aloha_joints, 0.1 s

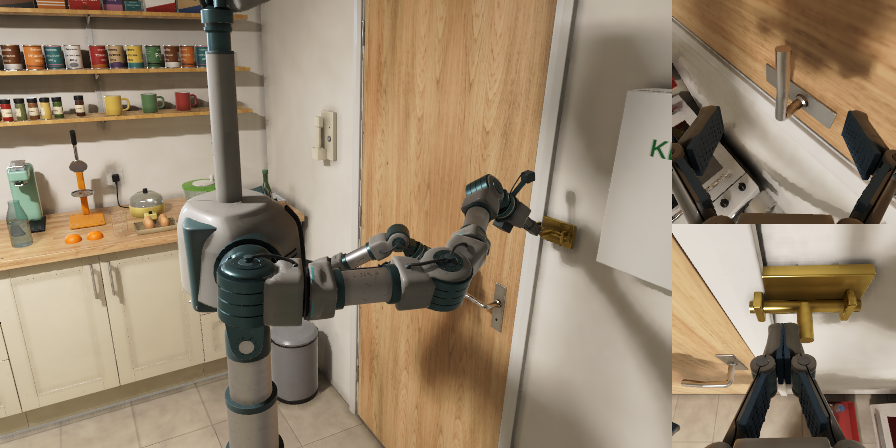R joints 87 1 -69 63 -139 62 43, 717 115 1309, 78 30 -55, 36 -93 0, 0. L joints 19 29 -6 107 -152 71 116, 597 327 1070, 75 -9 -65, 65 24 72, 95. Torso joints 523. Base. Camera 71 -991 1735, 12 94 -33, 99 -13 0
[0.336, 0.515, -0.102, 1.864, -2.647, 1.241, 2.023, 0.99, 1.516, 0.014, -1.201, 1.107, -2.431, 1.086, 0.746, 0.00, 0.523, 0.000, 0.000, 0.000]

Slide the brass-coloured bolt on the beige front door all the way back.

[0.358, 0.481, -0.131, 1.772, -2.679, 1.167, 1.996, 0.58, 1.492, 0.077, -1.214, 1.299, -2.473, 1.179, 0.846, 0.00, 0.523, 0.000, 0.000, 0.000]
